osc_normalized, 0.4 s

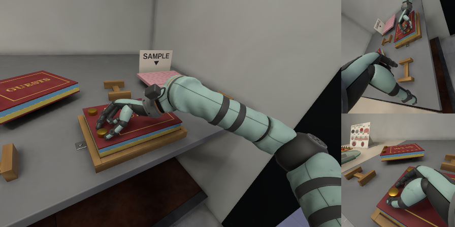R 594 -16 70, -33 70 -64, 91 42 -1, 18, tips 13 18 105, 13 60 105, 5 36 61. L 450 272 173, 0 0 -100, -77 64 0, 53, tips 13 6 105, 13 -85 105, 5 -36 63. Base. Head -22 12. Camera 294 -34 319, 75 -36 -55, -34 -93 15

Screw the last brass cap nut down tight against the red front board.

[-0.002, -0.004, -0.008, -0.005, -0.003, -0.045, 0.68, 0.000, 0.028, -0.002, 0.000, -0.020, -0.002, 0.000, -0.001, 0.006, 0.000, 0.000, 0.000, 0.000, 0.000, 0.000, -0.33, 0.000, 0.000, 0.000, 0.000, 0.000, 0.000, 0.000, 0.000, 0.000, 0.000, 0.000, 0.000, 0.000, 0.000]
